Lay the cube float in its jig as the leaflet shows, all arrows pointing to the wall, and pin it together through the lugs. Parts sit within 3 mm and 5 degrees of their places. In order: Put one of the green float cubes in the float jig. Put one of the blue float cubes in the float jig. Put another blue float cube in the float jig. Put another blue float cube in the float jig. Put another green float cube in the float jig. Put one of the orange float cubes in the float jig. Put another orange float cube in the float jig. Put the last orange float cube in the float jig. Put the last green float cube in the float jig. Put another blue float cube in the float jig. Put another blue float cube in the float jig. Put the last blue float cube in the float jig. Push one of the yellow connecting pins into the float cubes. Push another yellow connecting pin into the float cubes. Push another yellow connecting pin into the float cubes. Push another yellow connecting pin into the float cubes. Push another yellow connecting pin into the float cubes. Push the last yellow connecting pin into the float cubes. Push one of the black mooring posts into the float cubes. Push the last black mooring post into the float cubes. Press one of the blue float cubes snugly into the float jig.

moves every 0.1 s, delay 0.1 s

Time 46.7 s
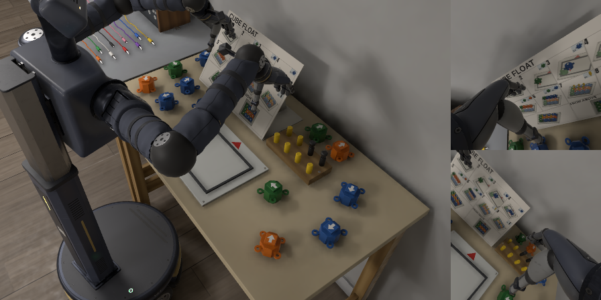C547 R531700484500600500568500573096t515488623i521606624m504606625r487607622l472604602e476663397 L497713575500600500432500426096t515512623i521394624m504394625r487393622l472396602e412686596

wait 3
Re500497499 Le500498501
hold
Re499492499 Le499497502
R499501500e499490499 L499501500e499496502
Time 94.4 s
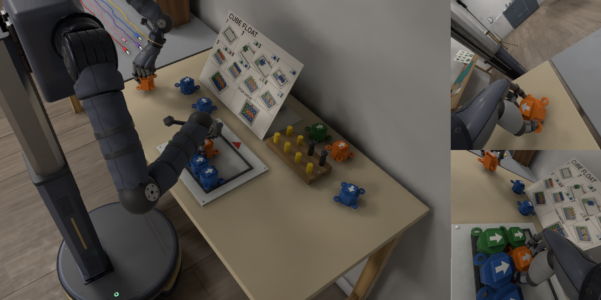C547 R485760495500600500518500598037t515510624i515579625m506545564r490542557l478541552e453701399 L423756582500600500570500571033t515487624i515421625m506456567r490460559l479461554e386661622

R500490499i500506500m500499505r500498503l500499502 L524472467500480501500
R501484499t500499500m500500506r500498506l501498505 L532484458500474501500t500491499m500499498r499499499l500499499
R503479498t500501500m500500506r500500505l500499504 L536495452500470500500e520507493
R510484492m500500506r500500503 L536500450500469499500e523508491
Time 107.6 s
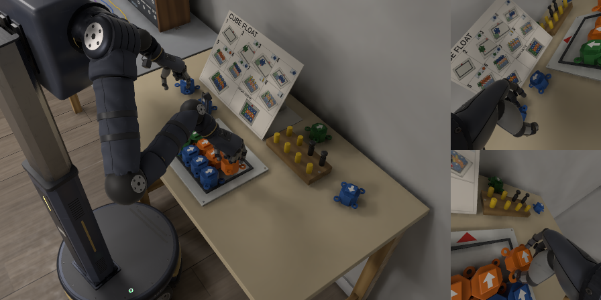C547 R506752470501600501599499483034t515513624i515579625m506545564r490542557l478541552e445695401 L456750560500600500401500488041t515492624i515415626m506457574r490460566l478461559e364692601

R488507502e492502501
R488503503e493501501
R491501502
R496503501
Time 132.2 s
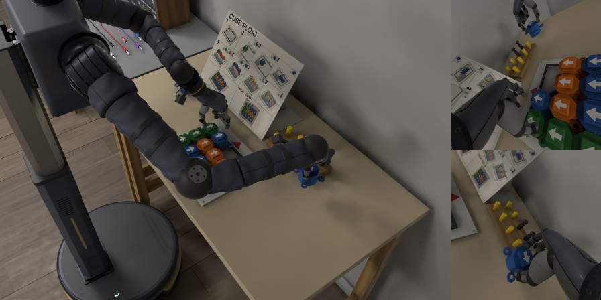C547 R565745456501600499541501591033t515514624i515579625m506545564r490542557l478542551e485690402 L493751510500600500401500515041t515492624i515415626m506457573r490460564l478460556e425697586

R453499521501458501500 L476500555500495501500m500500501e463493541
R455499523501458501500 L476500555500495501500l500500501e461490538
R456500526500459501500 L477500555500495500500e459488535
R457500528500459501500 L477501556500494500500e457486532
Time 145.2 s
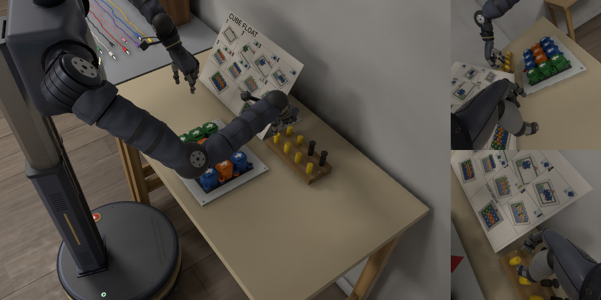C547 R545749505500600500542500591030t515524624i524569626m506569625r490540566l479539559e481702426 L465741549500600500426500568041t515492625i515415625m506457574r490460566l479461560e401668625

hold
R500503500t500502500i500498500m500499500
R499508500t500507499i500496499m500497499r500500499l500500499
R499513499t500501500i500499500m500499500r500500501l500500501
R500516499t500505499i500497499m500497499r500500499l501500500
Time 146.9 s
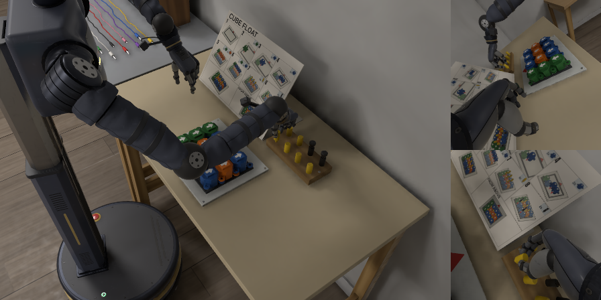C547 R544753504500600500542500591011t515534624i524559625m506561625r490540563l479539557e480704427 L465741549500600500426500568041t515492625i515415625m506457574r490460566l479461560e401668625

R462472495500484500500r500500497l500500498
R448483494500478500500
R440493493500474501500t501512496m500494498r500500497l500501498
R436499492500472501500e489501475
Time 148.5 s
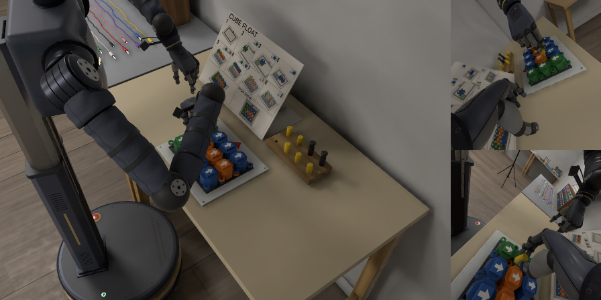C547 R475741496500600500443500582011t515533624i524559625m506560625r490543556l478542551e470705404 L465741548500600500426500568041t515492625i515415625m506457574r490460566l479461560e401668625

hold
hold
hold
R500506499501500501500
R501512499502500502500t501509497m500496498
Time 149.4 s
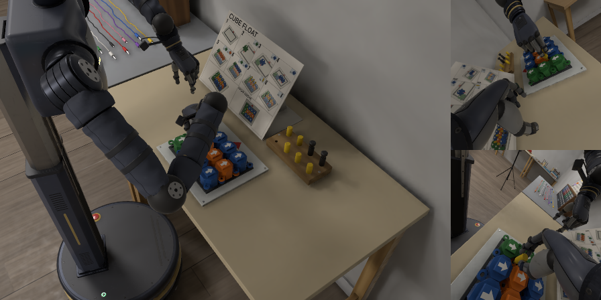C547 R475748496497600502443497582012t515533623i524559625m507561625r490543556l478542551e467707403 L465741548500600500426500568041t515492625i515415625m506457574r490460566l479461560e401668625

R499510500t502511497i499494498m499494498
R499511500
R500510500
R500508500
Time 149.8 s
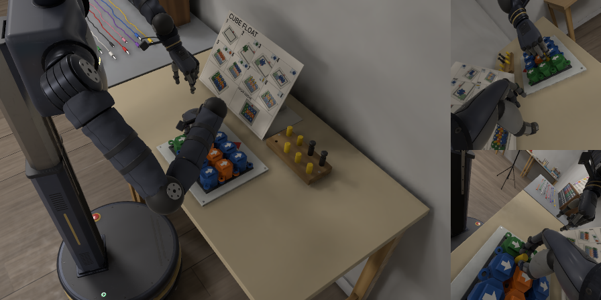C547 R475753496497600502443497582011t516533624i524559625m506560625r490543556l478542551e466708404 L465741549500600500426500568041t515492625i515415625m506457574r490460566l479461560e401668625

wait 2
Rt501510497m500496498
hold
Rt500507498i499496499m500497499
R500500500t500502500i500499500m500499500
R500499500t500499500i500501500m500501500
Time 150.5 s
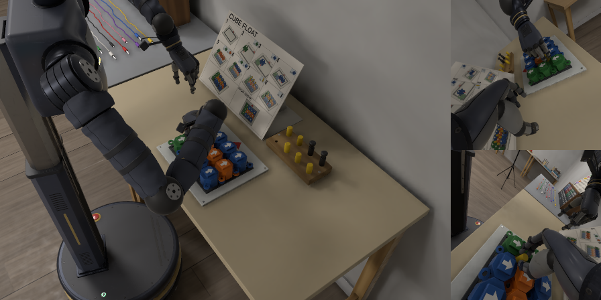C547 R475754496497600502443497582011t516533624i524559625m506560625r490543556l478542551e466708404 L465741548500600500426500568041t515492625i515415625m506457574r490460566l479461560e401668625

Rt500498500i500502500m500502500
R500498500t500497500i500504500m500503500
R500494500499500499500t500496500i500505500m500504500
R500490500498500497500t500494500i500509500m500507500r500500503l500498504
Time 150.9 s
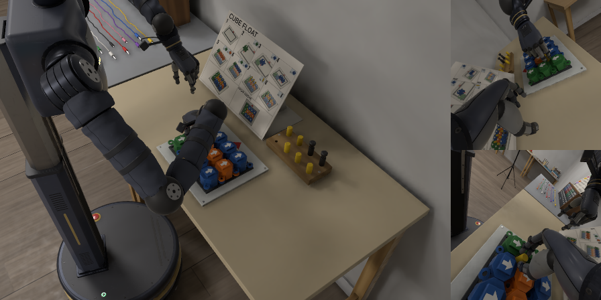C547 R475754496497600502443497582015t515531624i524560625m506562625r490543556l478542551e466708404 L465741548500600500426500568041t515492625i515415625m506457574r490460566l479461560e401668625

R501488500499501498500r500499504l500499503
R504486500500503499500r500498507l501498506
R517490499500510500500r500499504
R532497499500518500500r500500504l500500503
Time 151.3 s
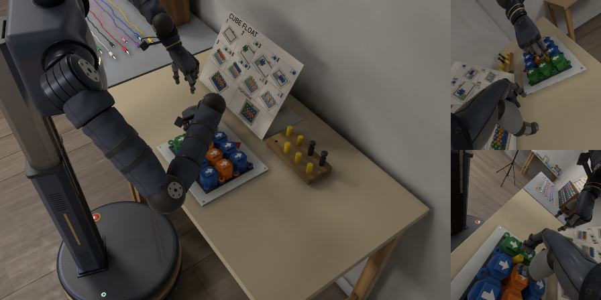C547 R476748496500600500444500583029t515525624i524569625m506569625r490541560l478540554e467707403 L465741549500600500426500568041t515492625i515415625m506457574r490460566l479461560e401668625

R547500498500527500500r500500502l500500502
R558500498500533500500r500500502l500500502
R563500498500536500500r500500502
R563500498500537500500r500500502
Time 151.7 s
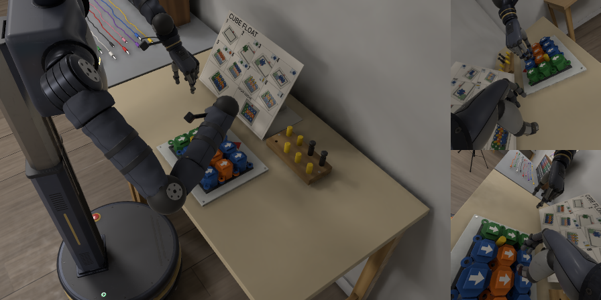C547 R495748495500600500479500598030t515525624i524570625m506569625r490541564l478540558e468706402 L465741548500600500426500568041t515492625i515415625m506457574r490460566l479461560e401668625

R564500498500537499500r500499501
R564499498500537499500r500499501l501499501
R564499498500537499500
R563500498500537499500
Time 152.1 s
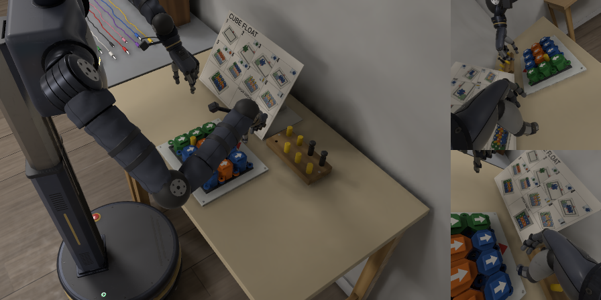C547 R523748494499600500535500594030t515525624i524570625m506569625r490540566l478539559e471706407 L465741548500600500426500568041t515492625i515415625m506457574r490460566l479461560e401668625

R558501499500534498500
R551502499500530498500
R534503499500520499500
R518503500499511499500
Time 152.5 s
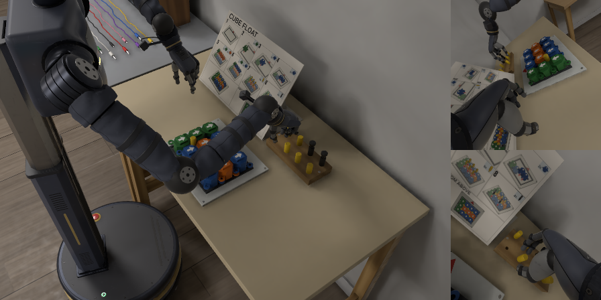C547 R546748494499600500572500569030t515525624i524570625m506569625r490540566l479539560e475706420 L465741549500600500426500568041t515492625i515415625m506457574r490460566l479461560e401668625

hold
R501500500500501499500
hold
hold
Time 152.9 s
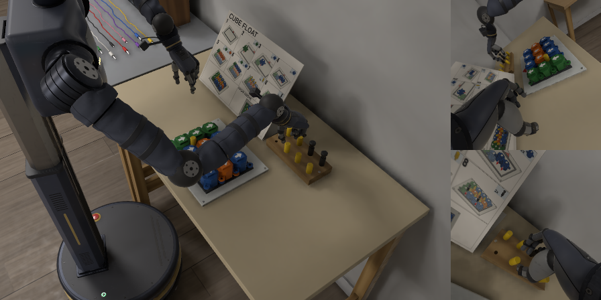C547 R553749493500600500582500557030t515525624i524570625m506569625r490540566l479539560e477706423 L465741548500600500426500568041t515492625i515415625m506457574r490460566l479461560e401668625

hold
R500506500t500501500i499499500
R499511500t500506499i499496499m500498499r500500498l500501498
R499515500t500504500i500495500m501496500r499500500l500501500
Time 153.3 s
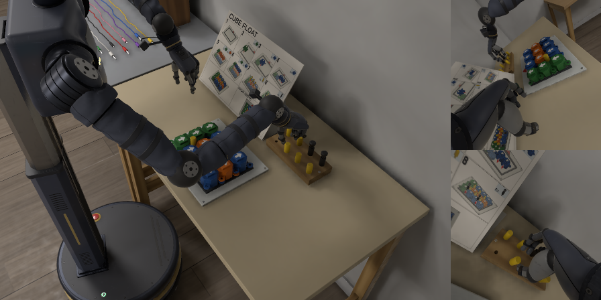C547 R553751493500600500582500557029t515525624i524569625m506569625r490540566l479539560e476707423 L465741549500600500426500568041t515492625i515415625m506457574r490460566l479461560e401668625

R500517500t500507500m501492500r499500500
R500514500t500502501i500497501m500497501r500500501l500500501
R500508500t500502500i500495500m500496500
Rt500502500i500495500m500497500
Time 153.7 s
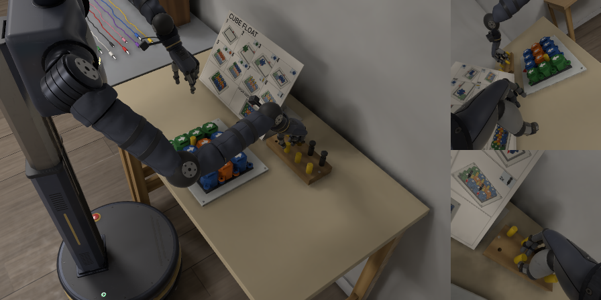C547 R553756493500600500582500557018t515531624i524565625m507563625r490540566l479540560e475708424 L465741549500600500426500568041t515492625i515415625m506457574r490460566l479461560e401668625

Ri500498500m500499500
Rt500507498i499497499m500497499r500500498l500500499
Rt501513496i499494498m499494498r500500497l500500497
R500499500t501515495i499493497m499493497l501500497
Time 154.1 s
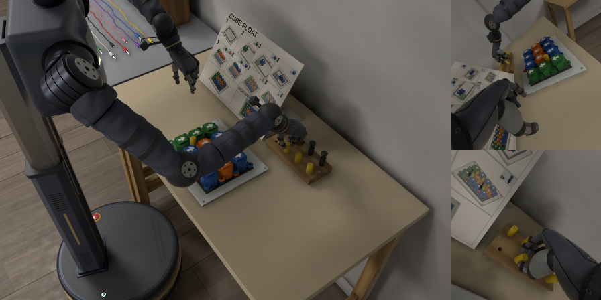C547 R553757493500600500582500557013t515533624i524561625m506561625r490540565l479539559e475708424 L465741548500600500426500568041t515492625i515415625m506457574r490460566l479461560e401668625

R500494500t501515496i499492497m499492497r500500497
R499487500r500500497l501501498
R495474499499497500500l501500498
R487464498499492501500t501513496r500500497l500500498
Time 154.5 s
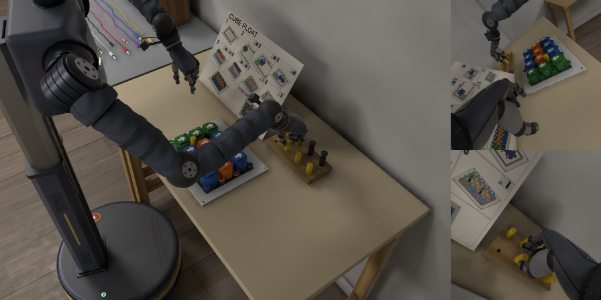C547 R552753493500600500582500558011t515534624i524560625m505560625r490540562l479540556e475708424 L465741549500600500426500568041t515492625i515415625m506457574r490460566l479461560e401668625

R471466496500481501500t501512496i499493498m500494497l500500498
R454476494500470500500t501510496i499494498r500501497l500500498
R443488493500463500500t501509497m501495498l500501498
R437497492500460501500i499495498r500501498l500501498
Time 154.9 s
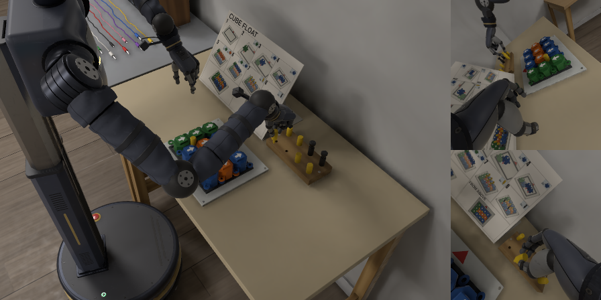C547 R538740492501600499558500581011t515534624i524560625m505560624r490540559l479540553e475705413 L465741549500600500426500568041t515492625i515415625m506457574r490460566l479461560e401668625

R435500492500459502500t500510497r500501498
R435501492500458502500t500511497l500501499
R436501493500458501500r499501499l500501499
R436501493500458501500m499494498r499501499
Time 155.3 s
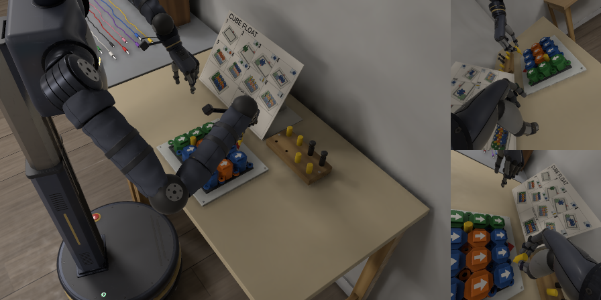C547 R510740488501600499500501600011t515534624i524560625m507560625r490541557l478541552e469703400 L465741548500600500426500568041t515492625i515415625m506457574r490460566l479461560e401668625

R440501493500461502500
R448502494500466502500
R465502495500477501500
R481502497500488501500
